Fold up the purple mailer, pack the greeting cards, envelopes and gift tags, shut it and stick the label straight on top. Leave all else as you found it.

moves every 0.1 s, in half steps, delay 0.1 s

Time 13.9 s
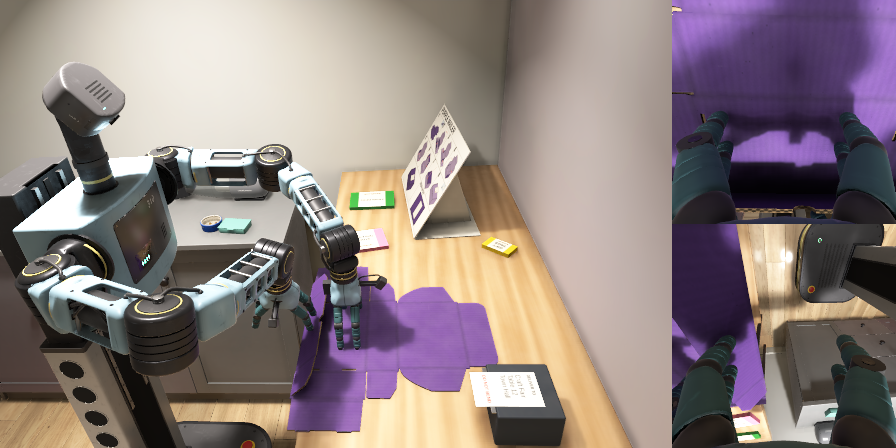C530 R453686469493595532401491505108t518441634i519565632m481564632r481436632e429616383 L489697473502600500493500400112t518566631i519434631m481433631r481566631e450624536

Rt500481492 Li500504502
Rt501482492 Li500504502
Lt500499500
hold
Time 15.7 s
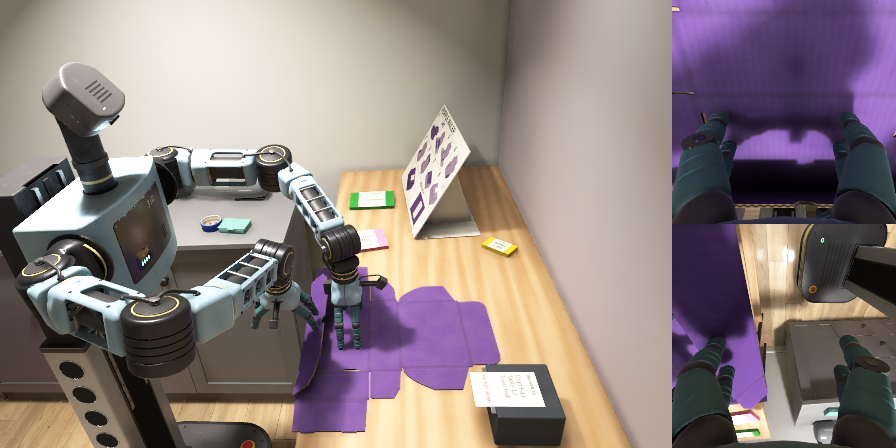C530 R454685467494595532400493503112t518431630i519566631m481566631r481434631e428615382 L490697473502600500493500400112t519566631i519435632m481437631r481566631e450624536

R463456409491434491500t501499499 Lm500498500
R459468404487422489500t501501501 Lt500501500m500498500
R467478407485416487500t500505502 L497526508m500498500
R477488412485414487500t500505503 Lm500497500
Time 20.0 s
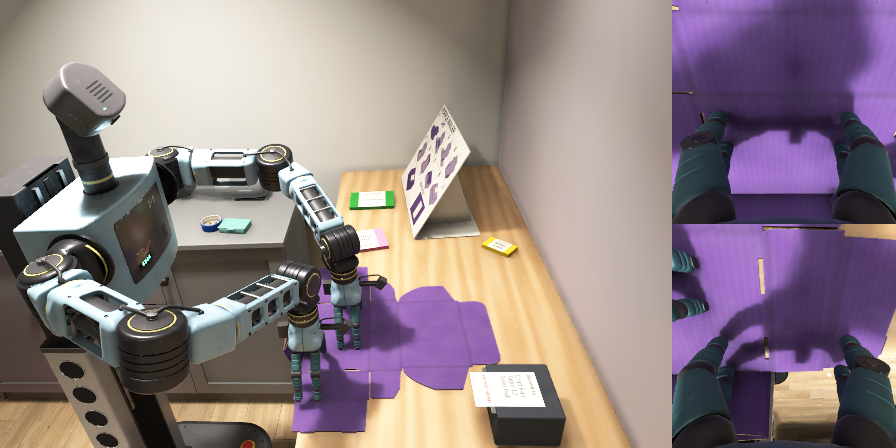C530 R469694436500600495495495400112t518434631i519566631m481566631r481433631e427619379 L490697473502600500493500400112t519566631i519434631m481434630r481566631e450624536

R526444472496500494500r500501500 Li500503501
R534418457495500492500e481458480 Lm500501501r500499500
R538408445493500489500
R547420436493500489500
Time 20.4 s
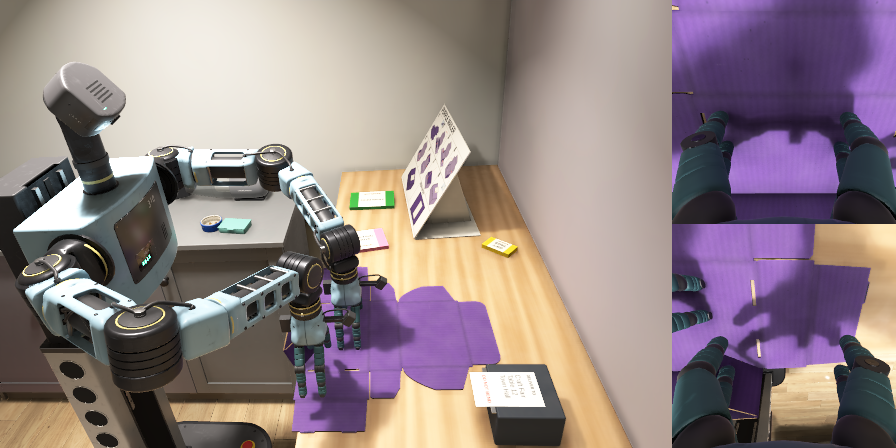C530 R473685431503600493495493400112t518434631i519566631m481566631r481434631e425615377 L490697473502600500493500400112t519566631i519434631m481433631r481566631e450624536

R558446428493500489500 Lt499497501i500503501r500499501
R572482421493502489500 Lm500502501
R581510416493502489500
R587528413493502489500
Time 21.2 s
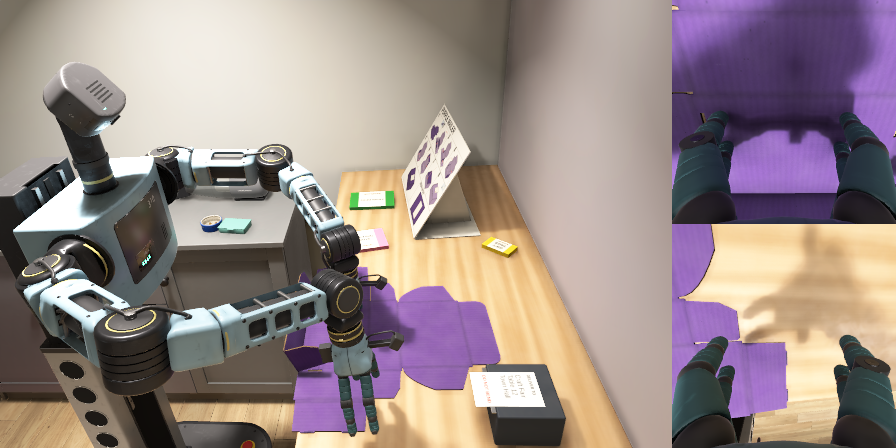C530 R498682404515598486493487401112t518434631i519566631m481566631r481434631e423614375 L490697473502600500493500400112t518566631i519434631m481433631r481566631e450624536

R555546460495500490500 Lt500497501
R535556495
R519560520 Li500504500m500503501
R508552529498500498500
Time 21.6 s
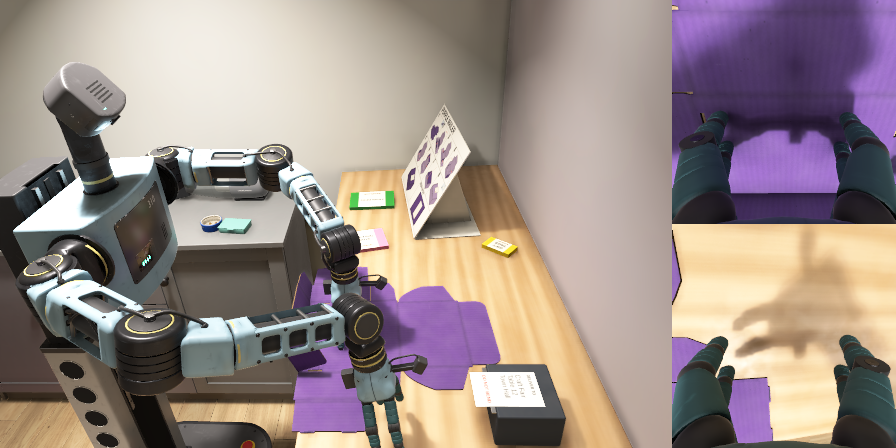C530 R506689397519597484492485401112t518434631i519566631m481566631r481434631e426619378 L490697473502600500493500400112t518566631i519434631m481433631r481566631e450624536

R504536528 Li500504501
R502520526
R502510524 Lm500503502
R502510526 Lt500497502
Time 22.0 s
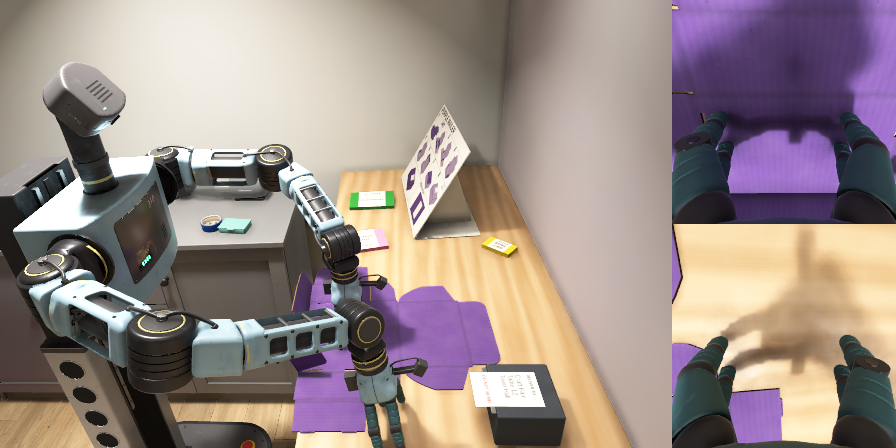C530 R507694401520597484492486401112t518434631i519566631m481566631r481435631e428621381 L490697473502600500493500400112t518566631i519434630m481434631r481567631e450624536

R502508524r500498499
R502502520
R501496514r500496499 Lr500498500
R501486512r500493498 Li500503502
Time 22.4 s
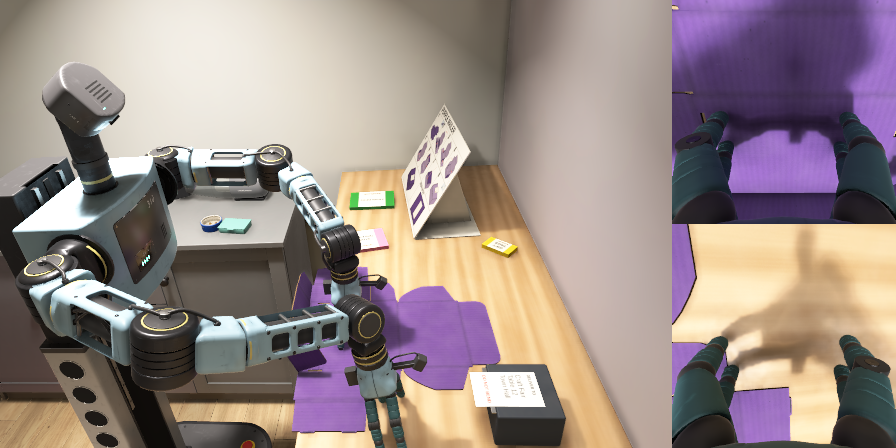C530 R507694404520597485492486401112t518434631i519566631m481566631r481439632e429622383 L490697473502600500493500400112t519566632i519434631m481434631r481566631e450624536

R501476512r500491497
R501464516r500489496 Lt500497501
R502456522r500487496 Lr500499501
R502456528r500486495e503474508
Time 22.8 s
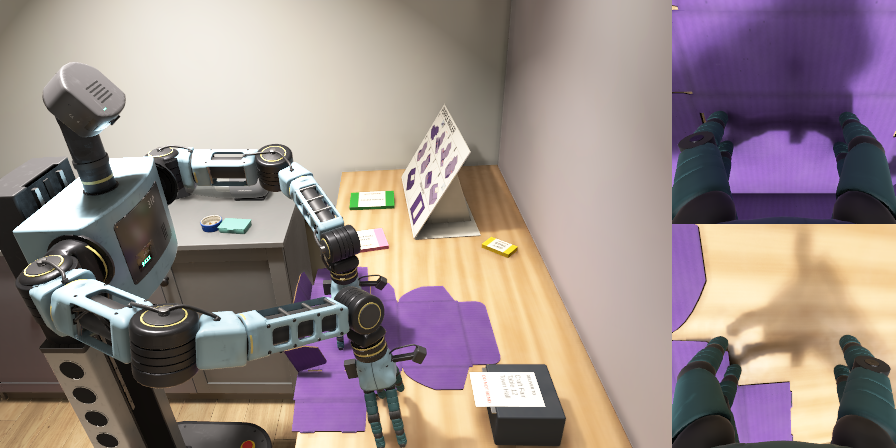C530 R507690405520597483492485401112t518434631i519566631m481566631r481441634e429620383 L489697472502600500493500400112t519566632i519433631m481433631r481566631e450624536

R503458534r500484494 Lt500497500m500504501
R503464536r500481492 Li500504502
R503472536r500479491 Lm500505502
R503480536r500477490
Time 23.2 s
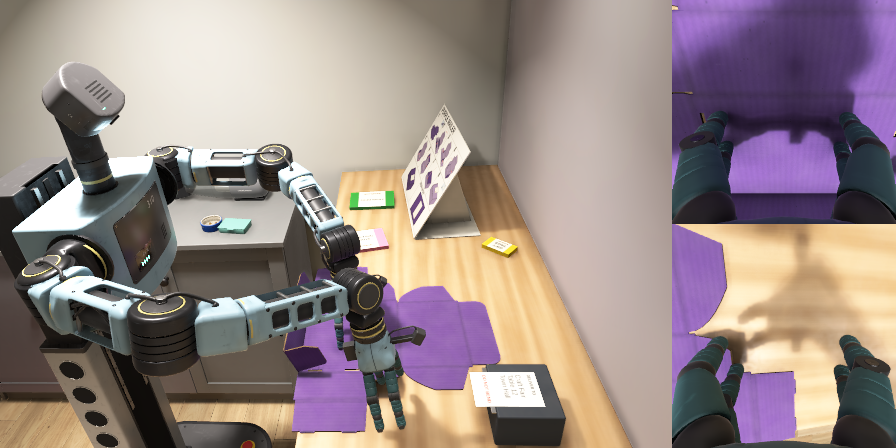C530 R507683409520597483492485402112t518434631i519566631m481566631r481444635e430616384 L489697473502600500493500400112t519566631i519433631m481433631r481566631e450624536

R502488522r500474488 Lm500505502
R500502478r500472487 Lt500498501i500505501
R497514432r500483491
R496540421r500493496
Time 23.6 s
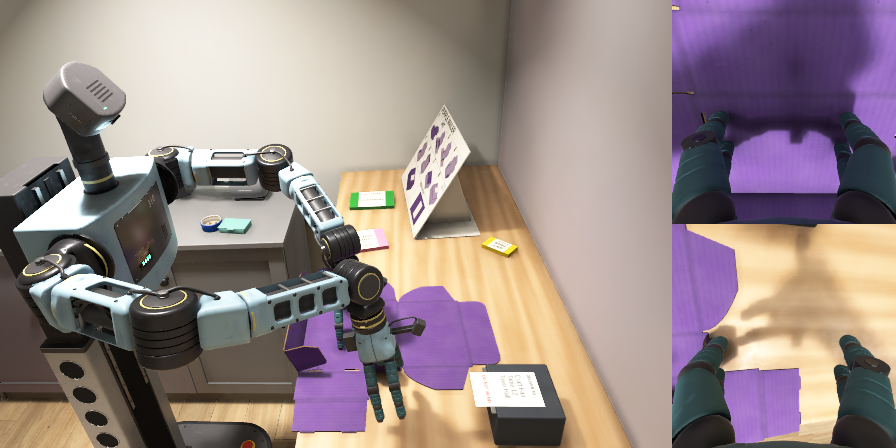C530 R508681410520597484492485401112t518434631i519566631m481566631r481422625e430615385 L490697473502600500493500400112t519566631i519435632m481434631r481567631e450624536

R497562442r500499499 Lt500497502
R500568476r500510506 Li500503501r500497502
R500556500r500514507
R501536508r500514507
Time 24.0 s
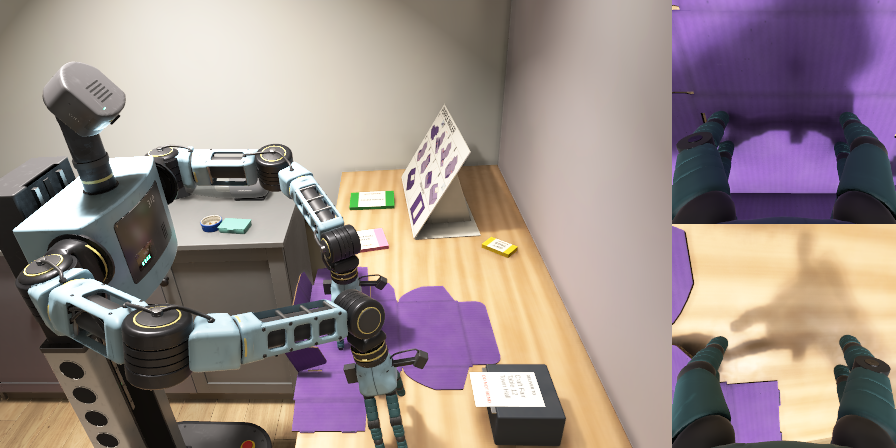C530 R507690401519597484492485401112t518434631i519566631m481566631r481422625e428619381 L490697473502600500493500400112t519566631i519435631m481434631r481567631e450624536

hold
Lr500497501
hold
Lr500496501
Li500503502m500504502
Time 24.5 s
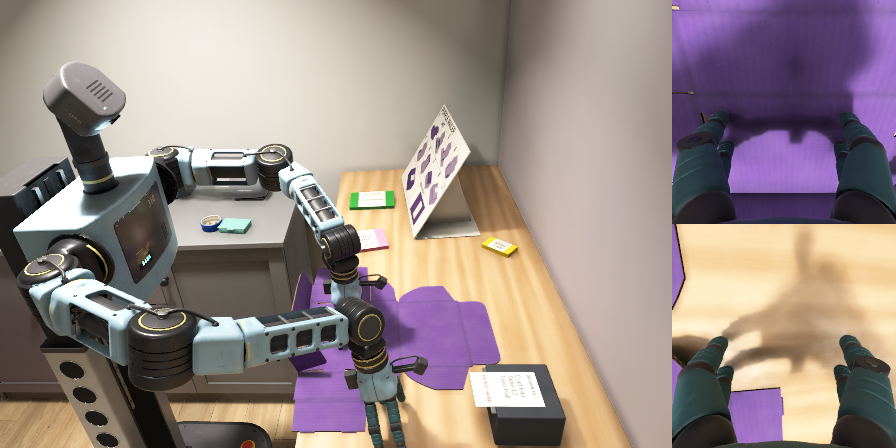C530 R507694401520597484492485401112t518434631i519566631m481566631r481433631e428621382 L490697473502600500493500400112t519566631i519434631m481434631r481567631e450624536

R501492510
R500480524502500498500 Lm500504502
R501468538504498498500
R502462548506498498500 Lt500498500i500503501
R505464563506498498500
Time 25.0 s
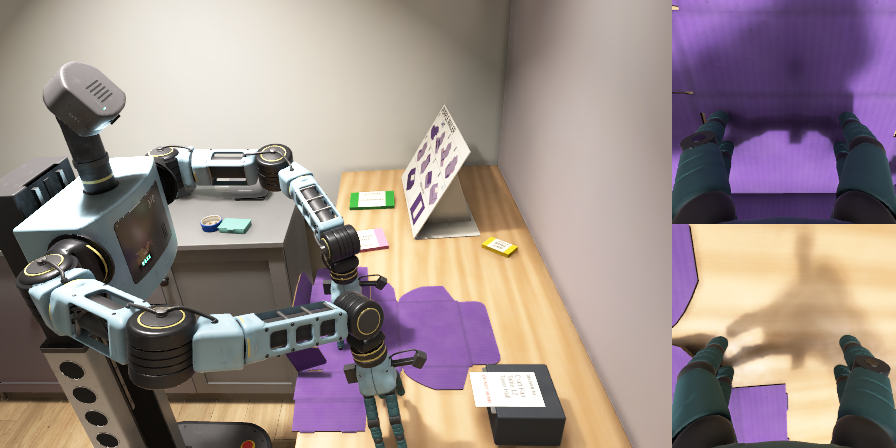C530 R507691404520597484492486401112t518434631i519566631m481566631r481433631e428620382 L489697473502600500493500400112t519565632i519434631m481434631r481566631e450624536

R506466577508498499500t500501500i500499500m500499500r500501500
R507476589508498497500 Lt500499501
R507486595508498497500t500502500i500499500m500499500r500500499
R507504595508500497500t500504502i500495502m500496502r500503501 Li500504501
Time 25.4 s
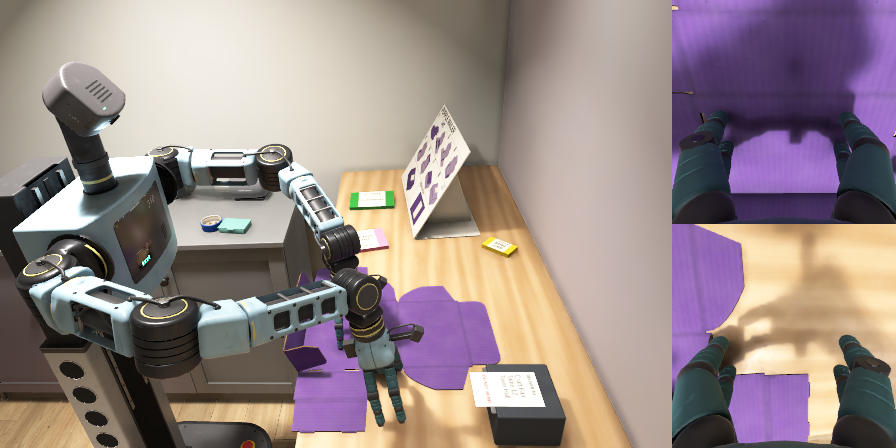C530 R508685415522597489493490401112t518435631i519565631m481565631r481436632e430618385 L489697473502600500493500400112t519565631i519434631m481433631r481566631e450624536

R505524591508498497500t500510503i500486504m500486504r500513504
R506540581508498499500t500522504i500467505m500467505r500531504 Lt500499500
R505552565506498498500t500532502i500451500m500451500r500547499
R503548544t500528500i500456496m500456496r500543496
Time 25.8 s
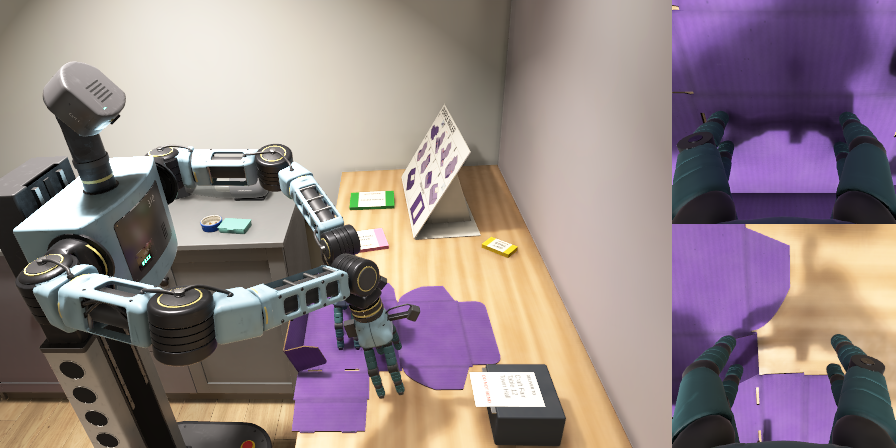C530 R509687430524597494494495400092t518445634i519553635m481553635r481448635e434619392 L489697473502600500493500400112t519566631i519434631m481434631r481566631e450624536

R502532524t500519497i500470492m500470492r500529493
Rt500473496i500535496m500535496r500463496 Lr500496502
Rt500462495
R500502502t500459493
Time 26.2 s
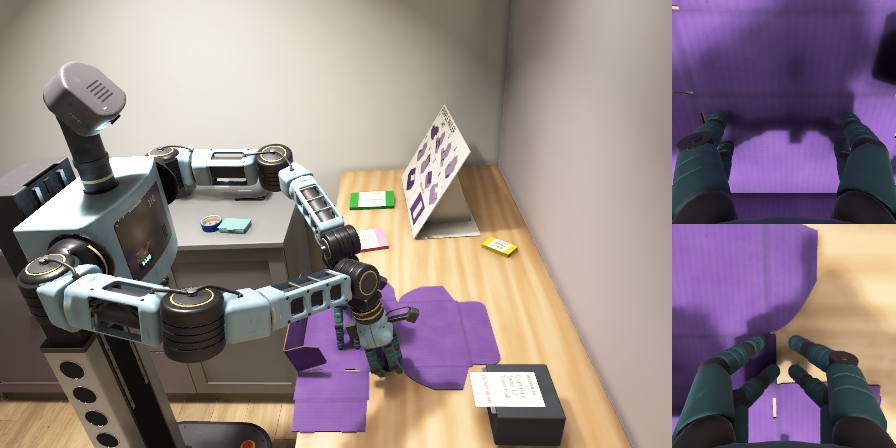C530 R509693436524597495494497400031t518470633i519517632m481517632r481483632e435623395 L490697473502600500493500400112t519566631i519434631m481434631r481567631e450624536

Rt500489497r500468495
R502500504t500503500r500476494 Li500503502
R501478508t500508503r500481495
R501452512t500505502r500488496 Lr500495502
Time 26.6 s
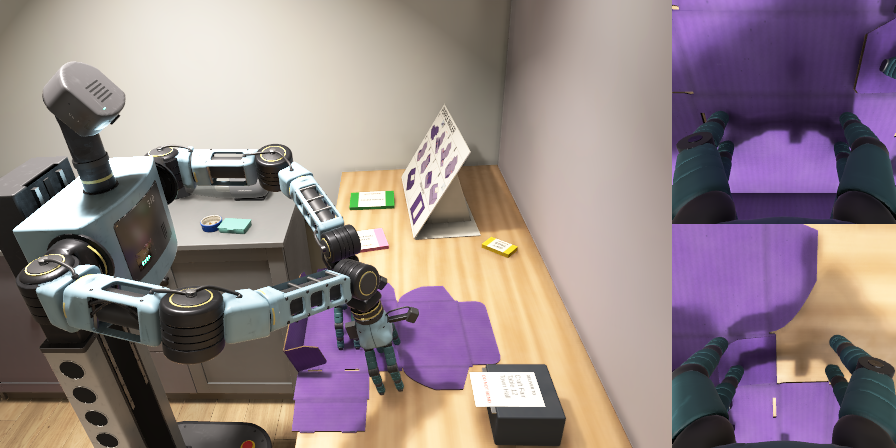C530 R509693436524597496494497400104t518437629i519556631m481556631r481441630e435623395 L490697473502600500493500400112t519566631i519434631m481434631r481567631e450624536

R501428516i500501500r500495498e502462504 Li500503501m500505501
R499420516r500502501e502460504 L498518506
R493424508r500509503e496458496 L497488508500500500500
R480438504r500511504 L493458515
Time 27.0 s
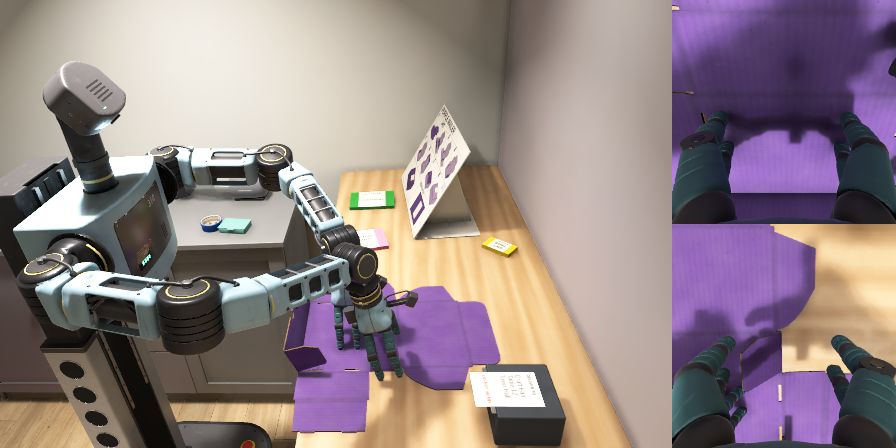C530 R509684438524597495494497400100t518441631i519558631m481557631r481431627e435618395 L489697473502600500493500400112t519566631i519434631m481434631r481567631e450624536

R460460519502500506500 L481432541502500500500
R441478541501500510500t500494500i500506500m500507500r500499502 L465418565i500499500m500499500r500499500
R425492560503500514500 L449420592502500500500t500501500i500498499m500496499r500503499
R418502570503500516500 L441426610504500500500
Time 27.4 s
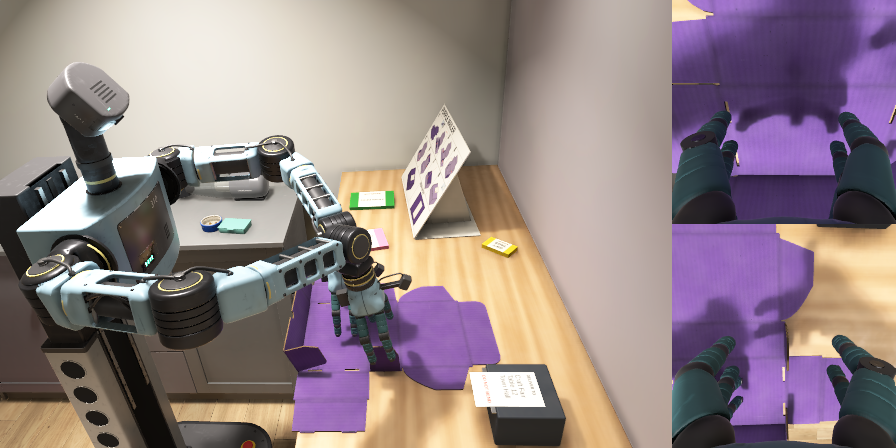C530 R504676440522597496494497400103t518440631i519559631m481559631r481440631e434613393 L487689478502600501493501400112t519565631i519436632m481438632r481562633e450619544

R416512572505500518500t500499500 L435434617r500503499
R416522570505500518500 L429442617504498502500
R415530565504500520500 L415460614i500499500
R417538562503500518500 L403476609504498502500
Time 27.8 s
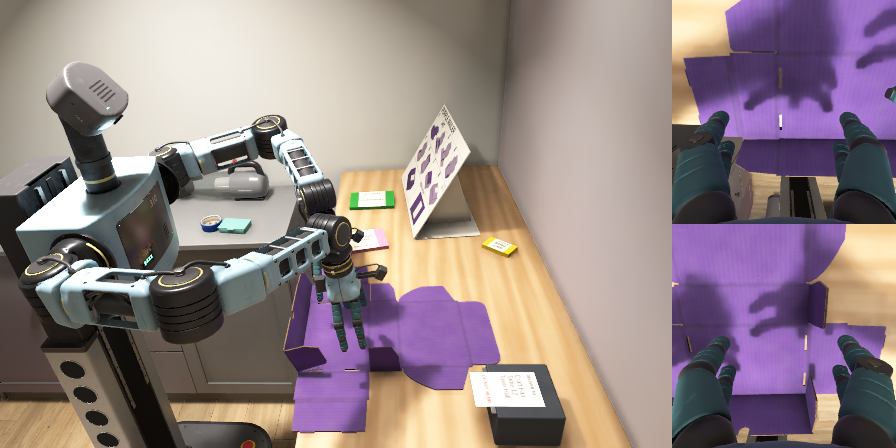C530 R491677452513599498494498400112t518436631i519564631m481564631r481436631e435613395 L478678496502600502494502400112t519566631i519435631m481435631r481565632e444612564

R426550552503500516500 L393492604506500502500
R441564541503500512500 L390504600
R462582527 L399522590504500504500
R479590514502500504500 L413542579504498504500
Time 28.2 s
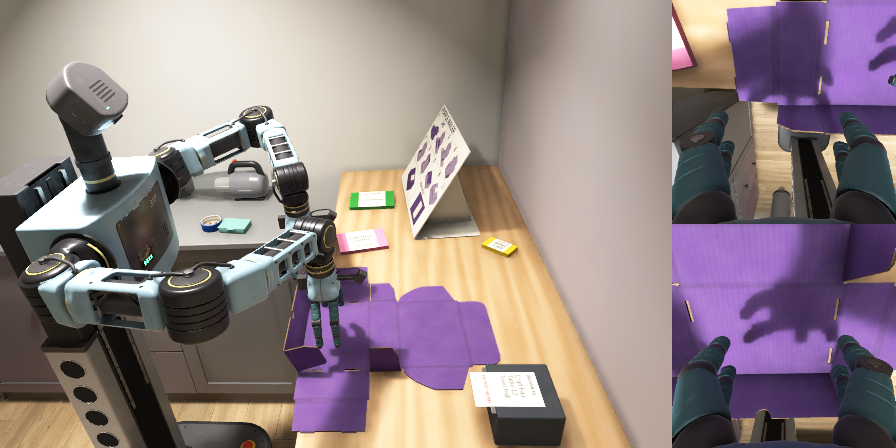C530 R478685461504600499494499400112t518436631i519564631m481564631r481436631e436616398 L462675513502600504494504400112t519566631i519434631m481434631r481566631e433612582

R492582503 L441572560e450526546
R494564500 L471588540
R498538498 L510582521
Rr500501500 L548562508
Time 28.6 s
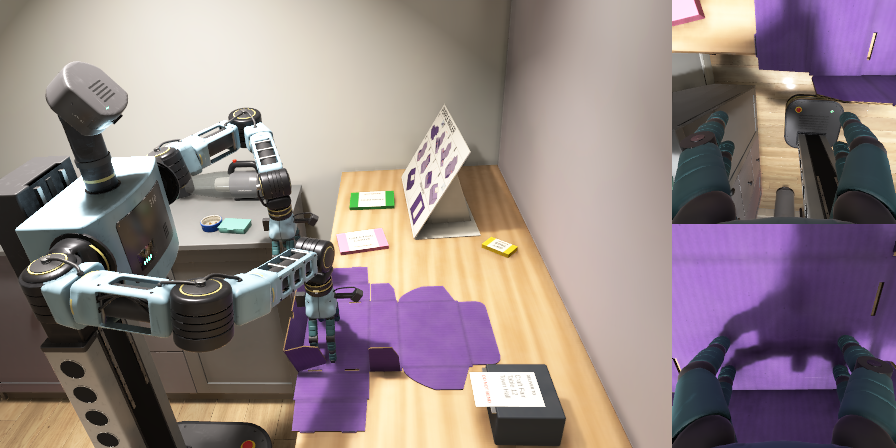C530 R476697463502600500494500400112t518436631i519565631m481565631r481435631e437623400 L451685524501600505495505400112t519566631i519434631m481434631r481566631e423616592

Rm500498501 L576540498
R498526496 L591526489
Rm500497501 L594512473
Ri500498501 L590506455500500498500
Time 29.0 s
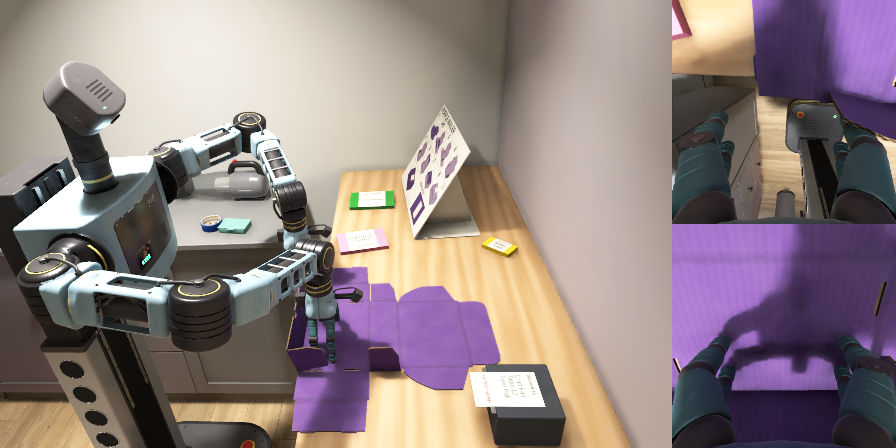C530 R476697464502600500494500400112t518436631i519565631m481566630r481435631e437623400 L460693525500600505495505400112t519566631i519434631m481434631r481566631e428618588

Rr500501501 L577500436
Rm500496502r500502501 L560500421e558494422
L543500409e555494418
Ri500497501e502506504 L523498408e546498425
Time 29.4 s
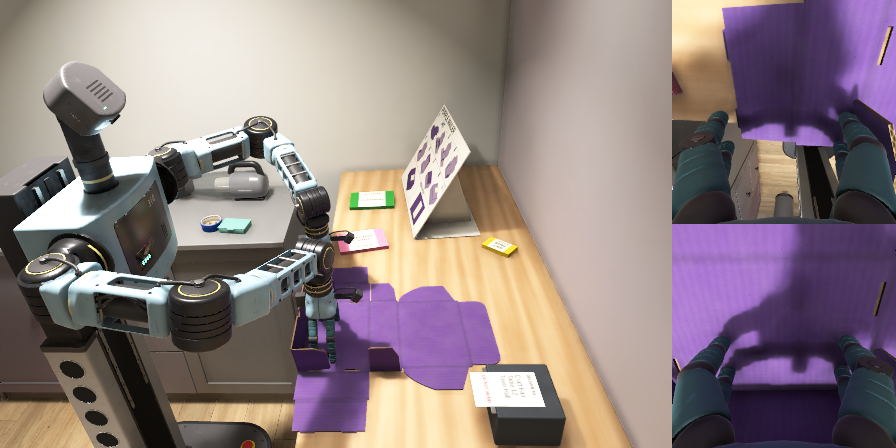C530 R476697464502600500494500400112t518436631i519565631m481566630r481435631e437623400 L473694517500600505494505400112t518565632i519434631m481434631r481566631e437619577

Rm500495502 L497498417
L473498436r500505498
Rm500494502 L471500462r500505498
Lr500505498
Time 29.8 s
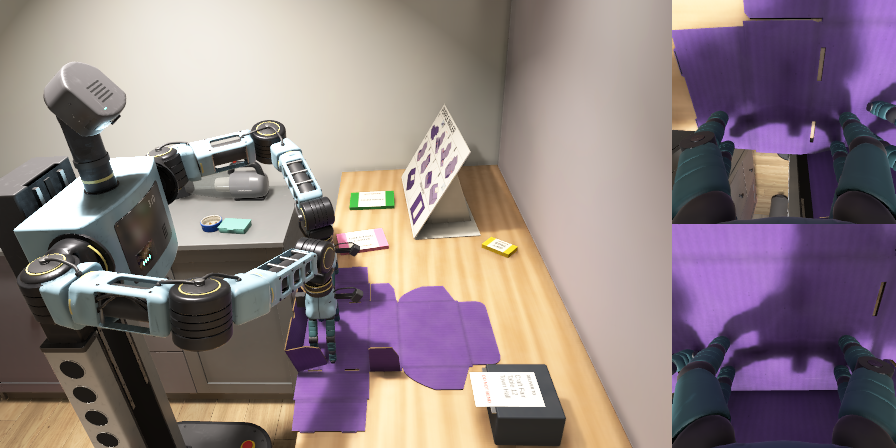C530 R476697463502600500494500400112t518436631i519565631m481566630r481435630e437622400 L475694503500600506495506400112t519566631i519434631m481434631r481563632e443619566

Lr500504498
Rm500494503r500503502
Ri500497502r500504502
Rt500501501
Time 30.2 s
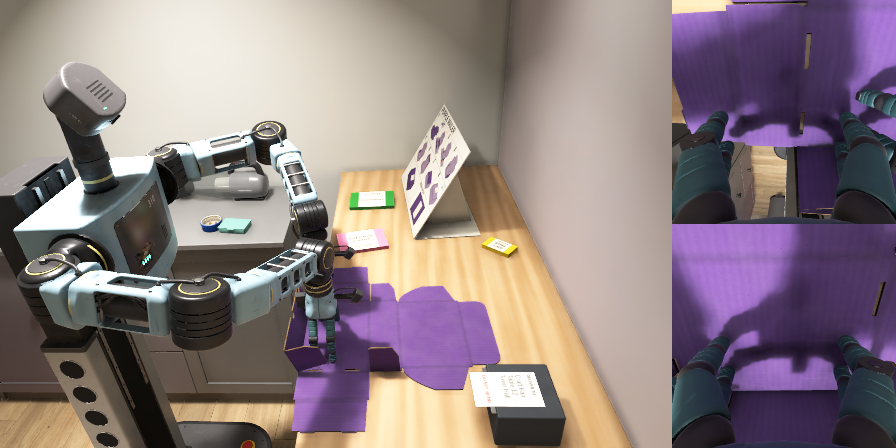C530 R476697463502600500494500400112t518435631i519564631m481565631r481435631e437622400 L472694501501600505495505400112t519566631i519434631m481434631r481568630e444619566

Rm500493503 L509482507498500498500
L524456520496498494500
Rr500504502 L535428539493496489500r500499500
Rt500502500r500505502 L538410555491494487500
Rm500494502 L523416568489494487500r500498501
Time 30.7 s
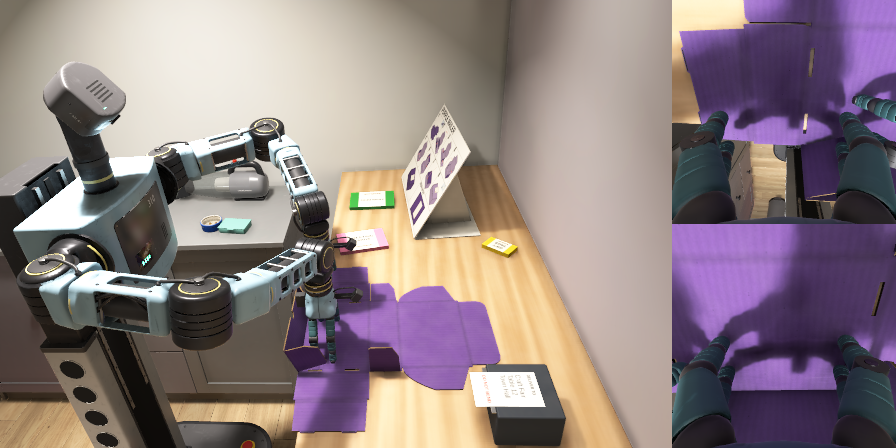C530 R476697463502600500494500400112t518435631i519564632m481565631r481435631e437622400 L475688504504600503496504400112t519566631i519434631m481434631r481568630e442616569

Rt500505502i500492503m500491503r500509503 L500440580489494485500
Rt500507502i500489503m500488503r500512503 L471470592489496485500
Rt500506502i500491503m500490503r500510503 L448496604491494485500
Rt500505501i500492502 L433522607489494485500
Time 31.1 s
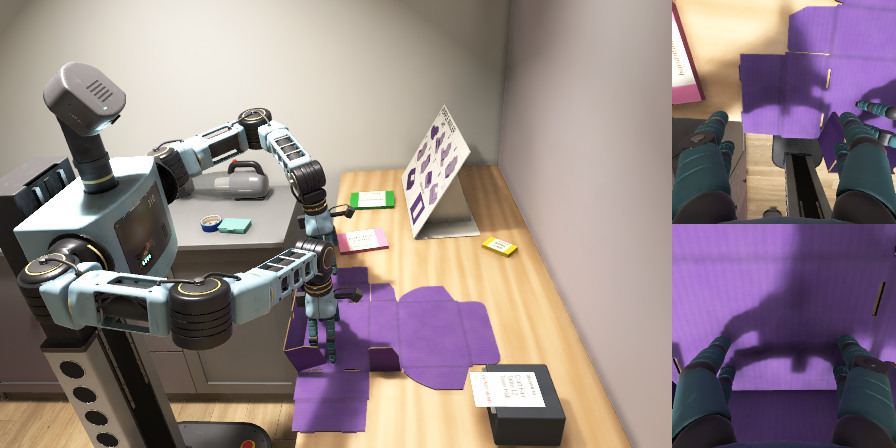C530 R476697463502600500494500400112t518436631i519564632m481565631r481435631e437622400 L477677516512599497499497400112t519566631i519434631m481434631r481566631e432613583

Rt500504501m500491502r500508502 L426544604487494485500
Rt500503501i500494502m500493502r500507502 L428568593485492483500
Rt500502501i500495501m500494502r500505502 L436590579483492481500
Ri500496501m500495502r500504502 L447604564484492479500
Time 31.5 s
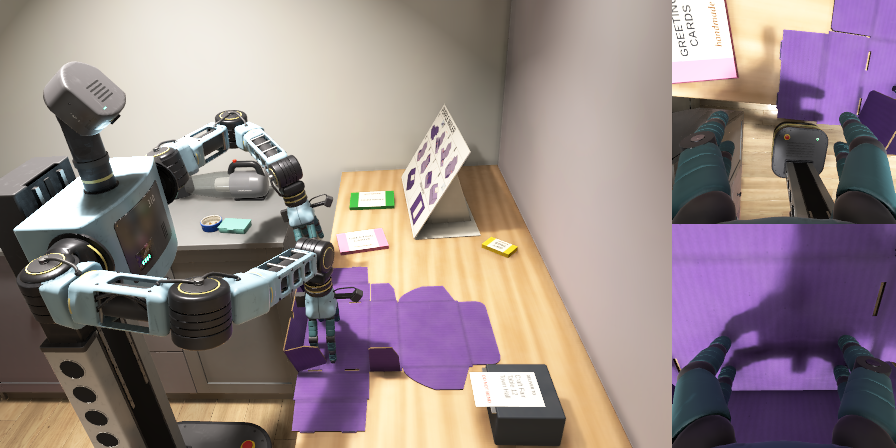C530 R476697464502600500494500400112t518437631i519565631m481565630r481436631e437622400 L466682534522597490502489401112t519566631i519434631m481434631r481566631e409619600

Rt500501501r500503502 L456612555482492478500
Ri500497501m500496501r500503501 L475608540486494477500
Rt500501500 L498600526492496477500
Rm500497501r500502501 L517580509496500478500
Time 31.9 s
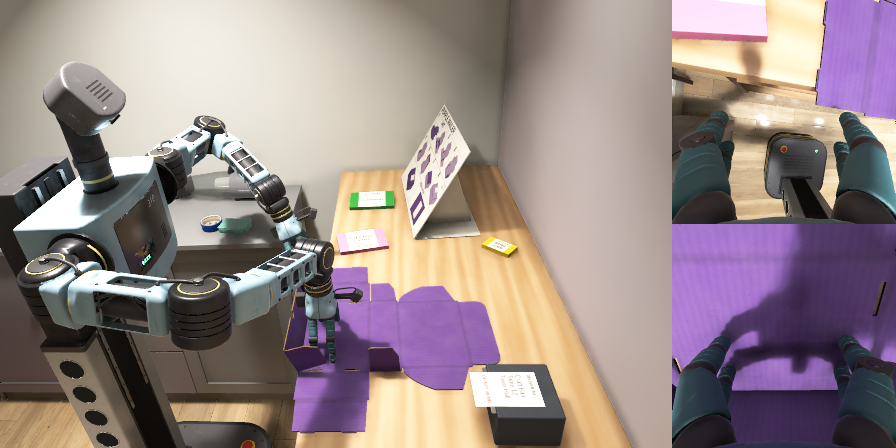C530 R476697464502600500494500400112t519436631i519565631m481565630r481435631e437622400 L458700543535592482505479402112t519566631i519434631m481434631r481566631e390623605

L526556500498500480500
Ri500497501 L524522496499500486500
L518488495501500492500
Ri500498501 L513452493500500500500
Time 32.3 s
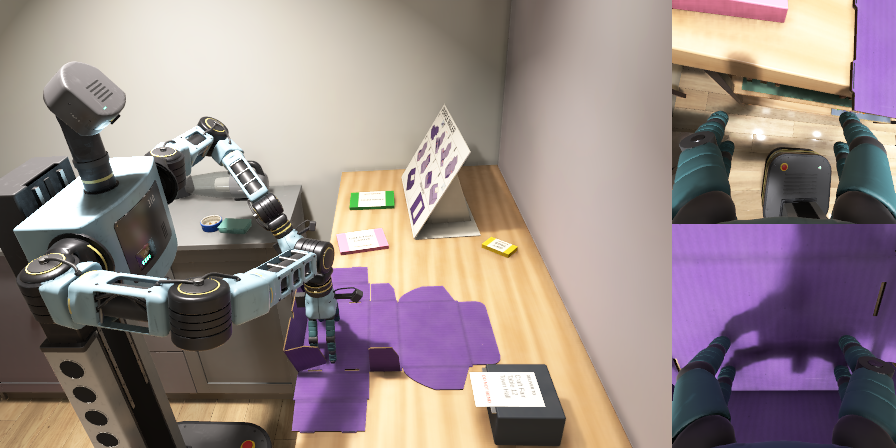C530 R476697464502600500494500400112t519436631i519565631m481566630r481435631e437622400 L461710545545587480502476403112t519566631i519434631m481434631r481566631e392624605

L509424489500502506500
L505408482499502512500
Rm500497502 L506400470499504516500
L507402458499506518500
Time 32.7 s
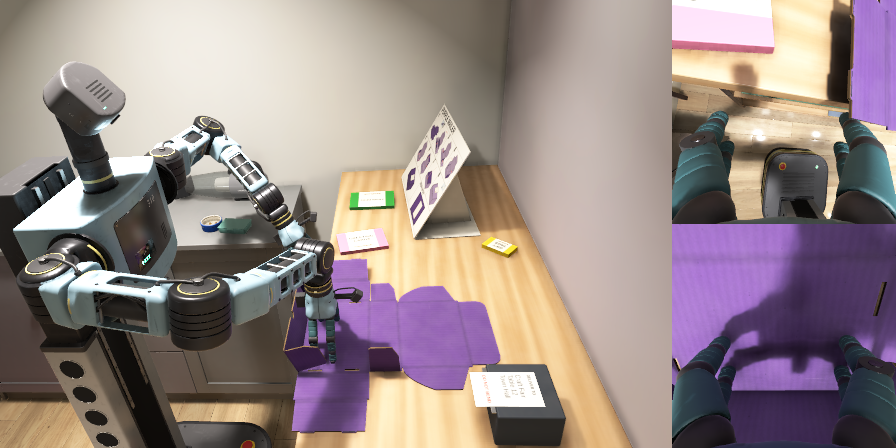C530 R476697464502600500494501400112t519436631i519565631m481566630r481436631e437622400 L463700544544587480502476403112t518566631i519434631m481434631r481566631e390623605

L510404447501506518500
L513412435501506516500
Re502510502 L514420423503508512500e582478480
L515432417501510510500t501501499e586476475
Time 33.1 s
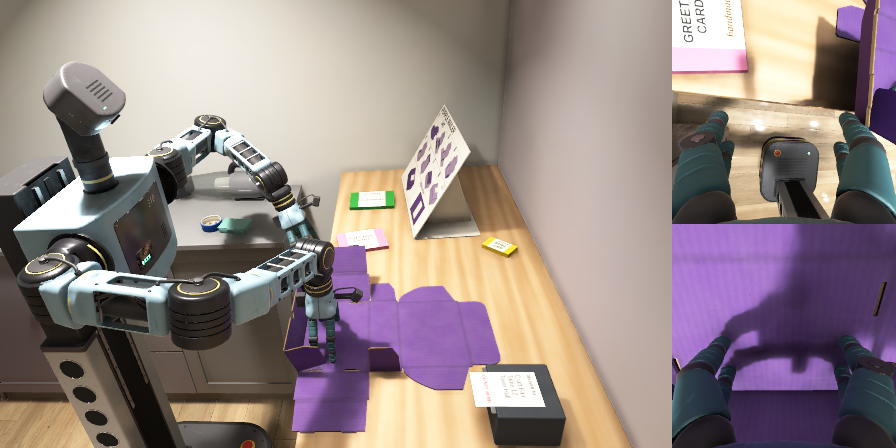C530 R476697464502600500494500400112t519436631i519565631m481566630r481436631e437622400 L464685537535591478501476403112t518566632i519434631m481434631r481566631e395622604

L514444421501510508500e583470470
L511462439
L507478462
Lt500502499
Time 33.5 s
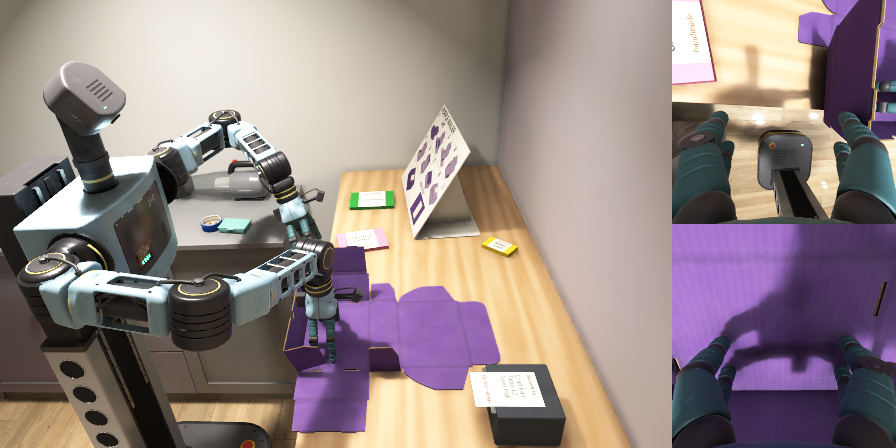C530 R476697464502600500494500400112t519436631i519565631m481566630r481436631e437623400 L466675524529593478498477403112t519565631i519434631m481434631r481566631e408617600

hold
Lt500502499
Lt500502499
hold
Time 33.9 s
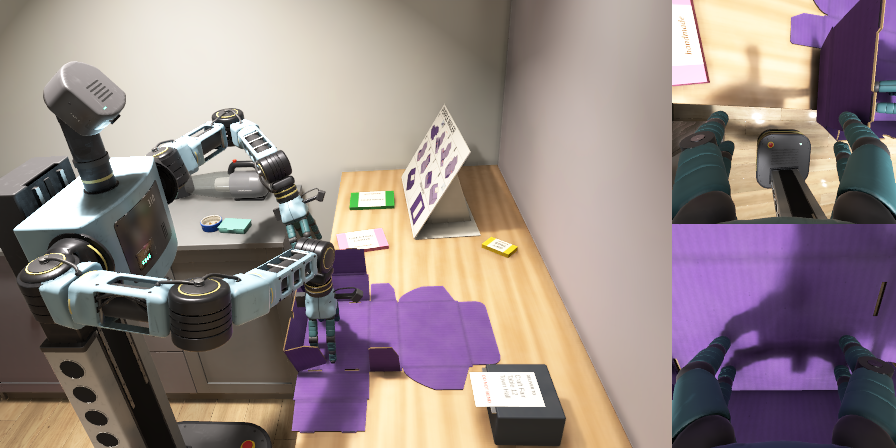C530 R476697464502600500494500400112t519436631i519565631m481566630r481436631e437623400 L466674522529593477497477403112t519566631i519434631m481434631r481566631e410617599

Lt500502500
L502500496
Lt500502500
hold
hold
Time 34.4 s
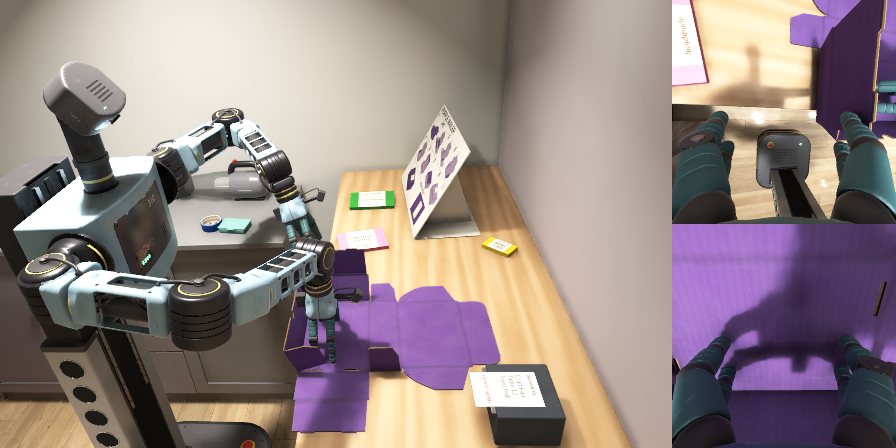C530 R476697464502600500494500400112t519436631i519565631m481566630r481436631e437623400 L466674522529593477497477403112t519567631i519434631m481434631r481566631e411617599

L510512529508500501500t499501499
L521524564514500503500
L539536593520500504500
L556540605522500506500
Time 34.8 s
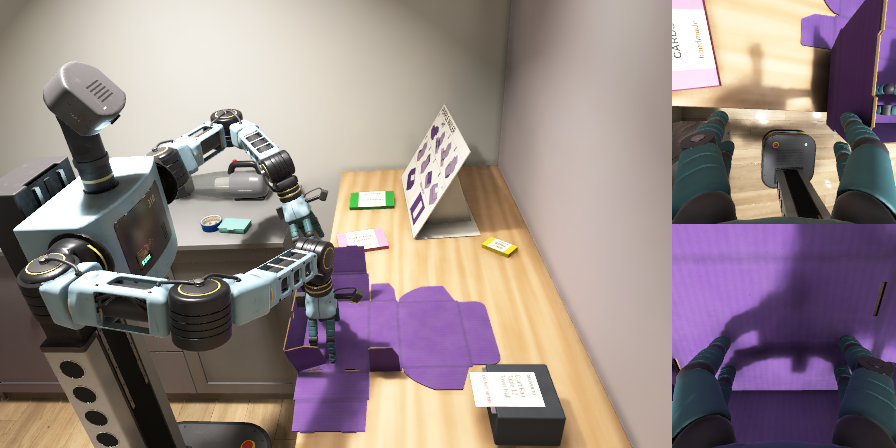C530 R476697464502600500494500400112t519436631i519565631m481566630r481436631e437623400 L468676528528594481497481402112t518567631i519434631m481434631r481566631e409617600

L581536597524500506500
L602530578526500506500t500499501
L623522546526500504500e586484453
L635514517528500504500t501499501
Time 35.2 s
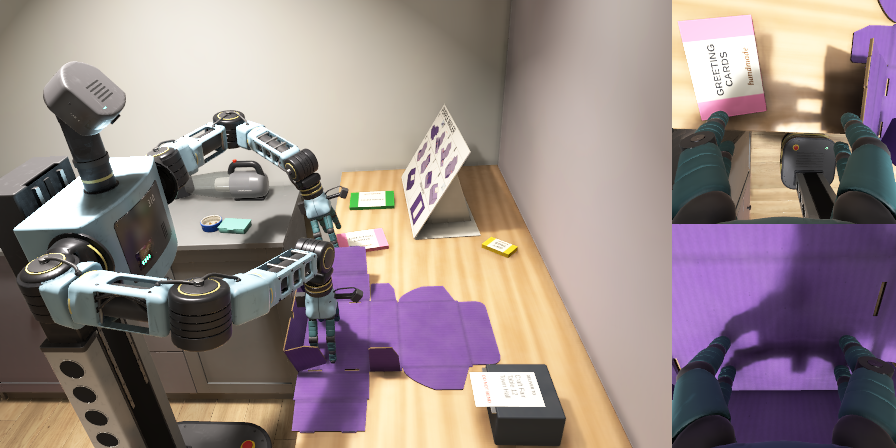C530 R476697464502600500494500400112t519436631i519565631m481566630r481436631e437623400 L481682544525597493497494400112t518567631i519434631m481434631r481566631e410618599

L641510487528500502500
L639510467526498502500
L624518450522500502500
L603528440520500502500
